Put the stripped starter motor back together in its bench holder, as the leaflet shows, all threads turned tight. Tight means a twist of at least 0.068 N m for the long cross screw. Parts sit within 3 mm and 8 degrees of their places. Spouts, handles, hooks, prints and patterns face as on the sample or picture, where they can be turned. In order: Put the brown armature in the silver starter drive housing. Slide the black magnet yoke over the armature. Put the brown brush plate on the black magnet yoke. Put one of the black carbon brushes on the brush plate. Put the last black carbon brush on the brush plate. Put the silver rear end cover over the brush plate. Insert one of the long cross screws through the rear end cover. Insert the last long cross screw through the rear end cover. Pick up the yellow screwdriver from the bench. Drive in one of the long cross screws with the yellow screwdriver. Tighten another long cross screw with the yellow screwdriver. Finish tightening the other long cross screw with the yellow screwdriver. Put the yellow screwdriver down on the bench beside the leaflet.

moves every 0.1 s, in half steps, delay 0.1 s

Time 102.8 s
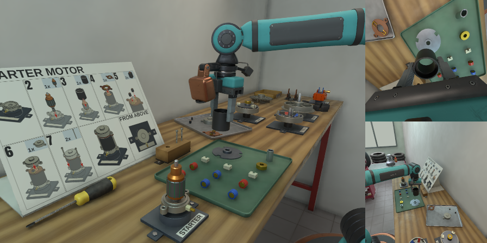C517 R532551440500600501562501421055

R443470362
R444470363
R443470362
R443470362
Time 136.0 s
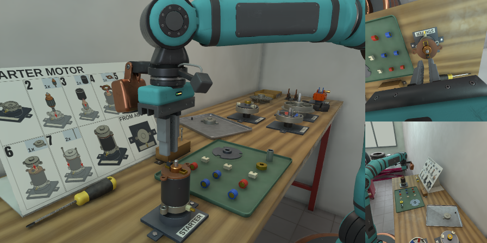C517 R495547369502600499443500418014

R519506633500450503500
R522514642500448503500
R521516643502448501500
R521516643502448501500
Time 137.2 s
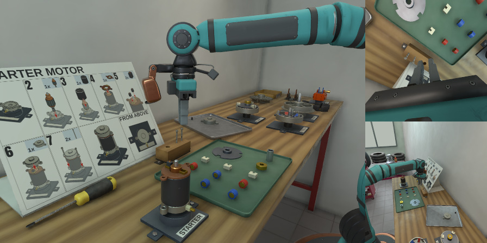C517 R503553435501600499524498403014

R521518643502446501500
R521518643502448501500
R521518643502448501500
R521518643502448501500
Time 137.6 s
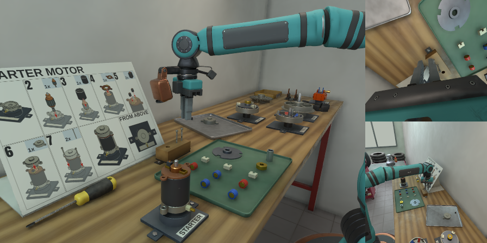C517 R506557458501600499552499415014

R519518642502446501500
R519518642502446501500
R518518643502446501500
R521518643502448501500
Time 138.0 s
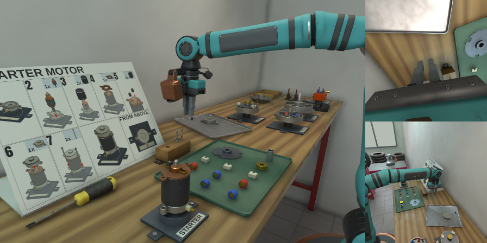C517 R509560482500600499575499434014

R521518643503448500500
R519518642503448500500
R519518642503448500500
R518520641502448501500
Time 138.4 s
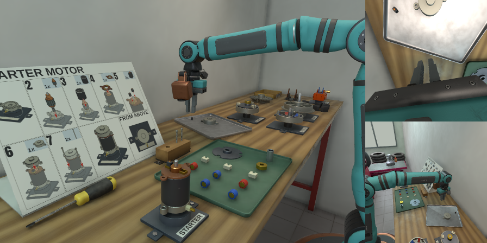C517 R512563505500600499591500459014

R519522636502450501500
R518526625501452498500
R513530594501464498500
R510530562503476500500
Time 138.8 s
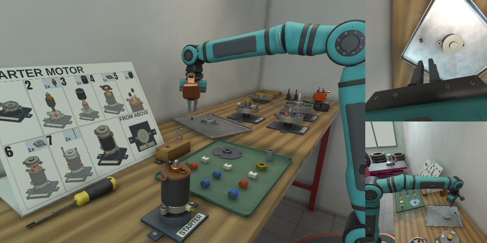C517 R515567528500600499599500486014

R505522531
hold
R502502501500498500500
hold
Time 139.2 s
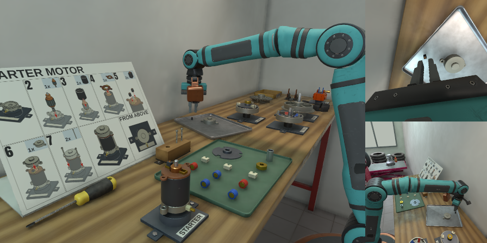C517 R516571536500600500600500497014

R500498497
hold
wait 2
R500496494
R498496493
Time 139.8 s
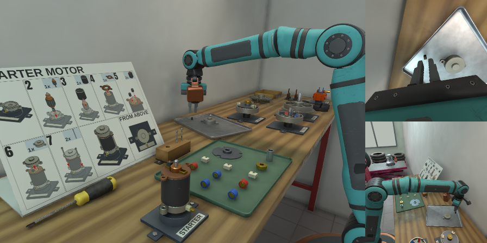C517 R516572536500600500600500497014

hold
hold
hold
R501506498
R501516498
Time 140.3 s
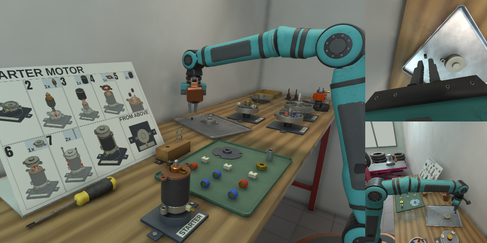C517 R516572536500600500600500497014

R501528498500502500500
R501534496
R501532496
R501524496
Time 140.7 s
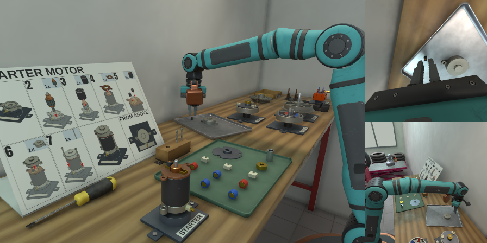C517 R516576536500600500600500497014

R501514498
hold
hold
hold
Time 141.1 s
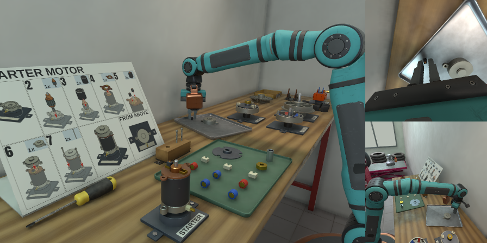C517 R516579535500600500600500496014

hold
R500498497502500501497
hold
hold
R501496498500500500497
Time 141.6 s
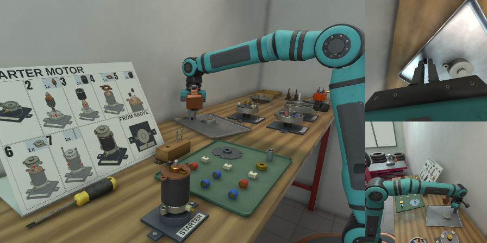C517 R516579535500600500600500496011

hold
hold
R501488496
R501472496
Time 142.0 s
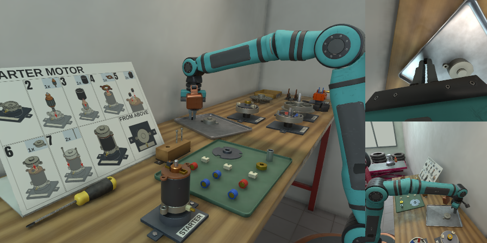C517 R516579536500600500600500496007

R500454479501498498500
R497440449501494498500
R494440413500488500500
R494450383500482500500
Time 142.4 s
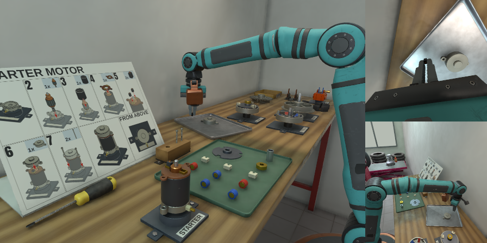C517 R515573531500600500600500498007

R492462363500478500500
R490470356500478500500
R490474350500478500500
R490474350499478502500
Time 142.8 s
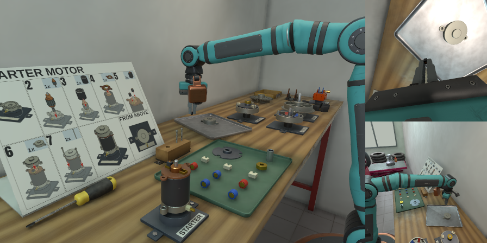C517 R514566510500600501600500510007

R490474350499476502500
R491474352499476502500
R491474352500476500500
R490474350498478499500
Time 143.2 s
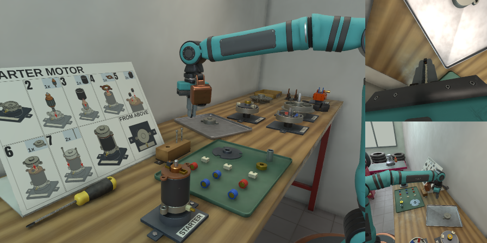C517 R512563486500600501597500523007

R490476350498478499500
R490474350497478500500
R491474352499476502500
R491474352499476502500
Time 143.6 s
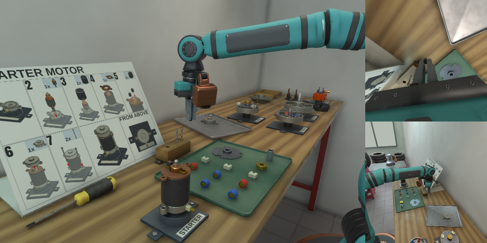C517 R510559462500600501594500535007

R491474352500476500500
R490476350498478499500
R489476352498478499500
R489474352497478500500
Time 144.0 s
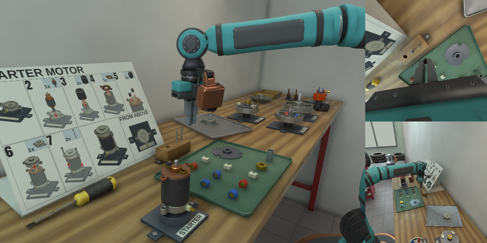C517 R509555438500600501588499547007

R491474352497476500500
R491474352497476500500
R491474352499476502500
R489474352499478502500
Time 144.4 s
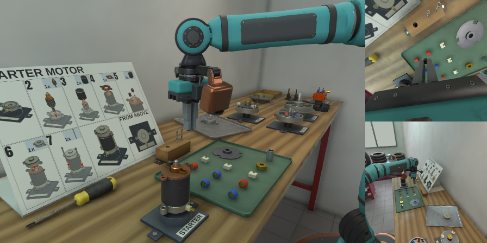C517 R507551414500600501582499558007

R490474350499478502500
R491474352498476499500
R490474353498476499500
R490474353498476499500
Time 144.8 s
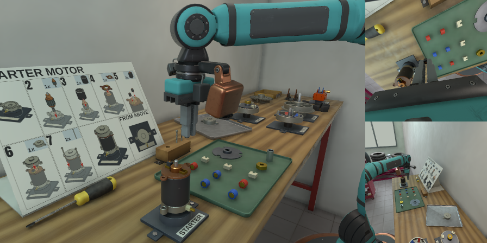C517 R505547390500600501573499568007

R490480356497478500500
R491492362497478500500
R491510386499482502500
R495526421499488502500
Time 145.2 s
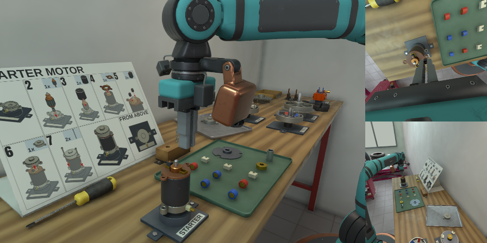C517 R503545366500600501564499577007

R498530456
hold
hold
hold
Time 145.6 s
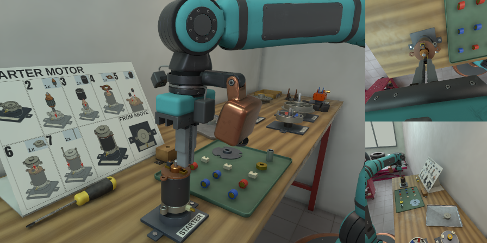C517 R503549359500600501561500579007

hold
hold
hold
R503498505
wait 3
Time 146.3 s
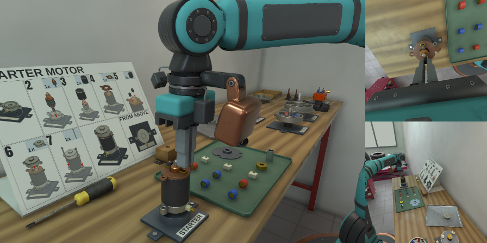C517 R503550359500600500561500579007

hold
R504500501
R504504501500502500500
R503508503502504501500
R502508501
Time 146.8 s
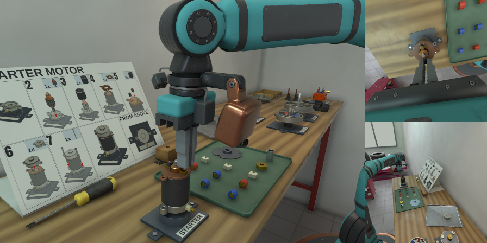C517 R503550359500600500562500579007

R502508501
R503506500
hold
R502502501
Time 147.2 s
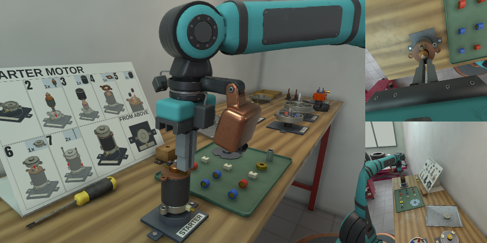C517 R503552359499600501563500578007

R502502501
hold
hold
R502498501
R502496501
R502498501
R503502500
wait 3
R502498501
R502496501
R502498501
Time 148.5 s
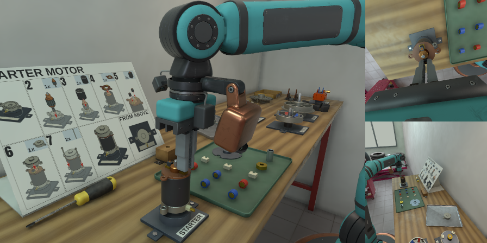C517 R503552359499600501563500578007

R504500501
hold
hold
R502498501
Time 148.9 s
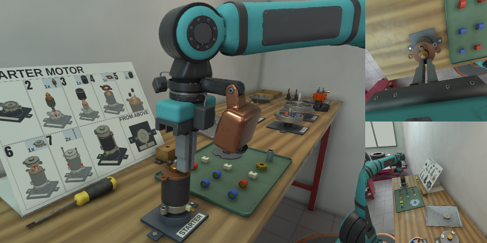C517 R503552359499600501563500578007

hold
hold
R502498501
R503500500500500500506
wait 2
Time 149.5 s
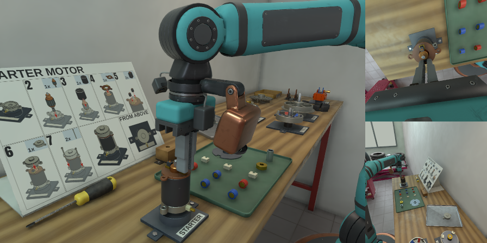C517 R503552359499600501563500578013

hold
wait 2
R502482501
R503466505
R507452525500504500500
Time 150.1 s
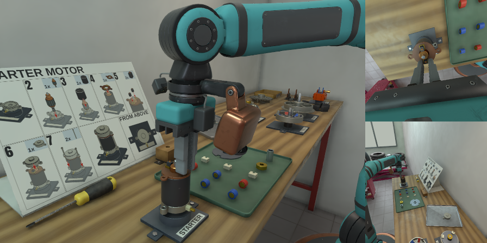C517 R503552359499600501563500578013

R513452552500510500500
R520468587500516500500
R525486615500520500540
R529504631500524500540
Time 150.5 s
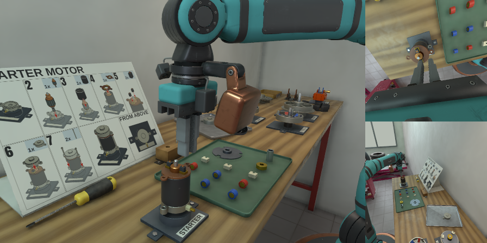C517 R504546366499600501566500575013

R531510638500524500540
R529514640500526500527
R529514640500526500500
R531516641500526500500
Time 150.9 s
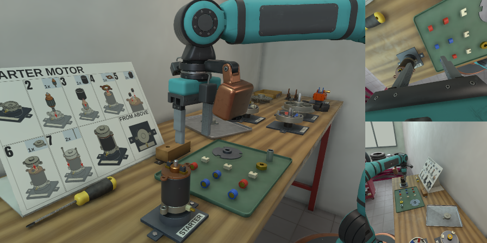C517 R508547387500600500575500566070

R531516641502526501500
R531516641502524501500
R529516643502524501500
R529516643500526500500
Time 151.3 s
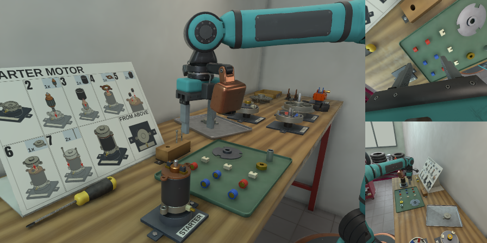C517 R513550410499600500584500554070

R529516643500526500500
R529516640501526498500
R531514641503526500500
R531516641503526500500
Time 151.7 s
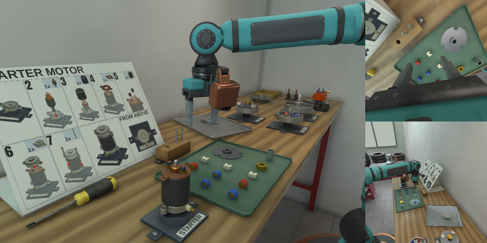C517 R517553433500600499591501542070

R529516643502526501500
R529516643500526500500
R528516641501526498500
R528516641501526498500
